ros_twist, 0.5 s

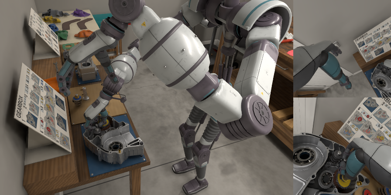R 715 50 81, 3 1 -100, 97 24 3, 2, tips 24 42 132, 27 74 135, 9 56 79. L 730 302 520, 0 0 -100, -100 0 0, 119, tips 22 14 152, 30 -130 154, 6 -130 154. Base. Camera 773 871 895, -29 -74 -61, -94 35 3

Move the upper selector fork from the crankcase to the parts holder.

right_twist: {linear: {x: 0.001, y: -0.001, z: 0.013}, angular: {x: 0.00, y: 0.00, z: 0.00}}
right_gripper: {position: 0.000}
right_thumb: {thumb_x: 0.000, thumb_y: 0.000, thumb_z: 0.000}
right_index: {index_x: -0.001, index_y: -0.002, index_z: 0.000}
right_middle: {middle_x: 0.000, middle_y: 0.000, middle_z: 0.000}
left_twist: {linear: {x: 0.000, y: 0.000, z: 0.000}, angular: {x: 0.00, y: 0.00, z: 0.00}}
left_gripper: {position: 0.119}
left_thumb: {thumb_x: 0.000, thumb_y: 0.000, thumb_z: 0.000}
left_index: {index_x: 0.000, index_y: 0.000, index_z: 0.000}
left_middle: {middle_x: 0.000, middle_y: 0.000, middle_z: 0.000}
cmd_vel: {linear: {x: 0.000, y: 0.000}, angular: {z: 0.000}}
